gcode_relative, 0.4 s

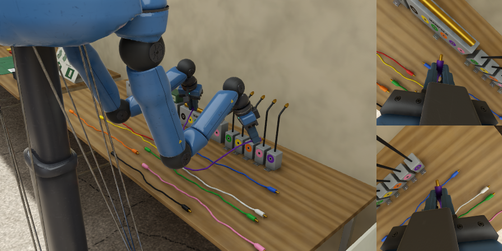R 557 -215 198, 36 -21 -91, -49 -87 0, 14. L 581 161 199, 36 21 -91, 49 -87 0, 14. Base. Camera -419 -984 822, 58 69 -43, 76 -64 0

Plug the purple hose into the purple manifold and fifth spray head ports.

T1 G91 G1 X38.0 Y10.8 Z-38.1 A1.2 B2.2 C15.6 S0.2
T2 G91 G1 X22.0 Y2.2 Z-38.3 A-1.1 B2.1 C-15.2 S0.2
